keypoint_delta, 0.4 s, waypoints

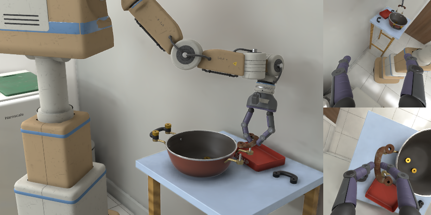R 283 514 1141, -18 94 -29, -83 1 56, 9, tips 0 -13 146, 0 13 146. L -358 301 1725, 67 66 -33, -28 -19 -94, 126, tips 0 75 146, 0 -74 147. Base. Camera 1459, 0 33 94, 100 1 0

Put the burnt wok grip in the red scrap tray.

R500499500490500503508501495t500517492i500476488 L500500500 B500500500
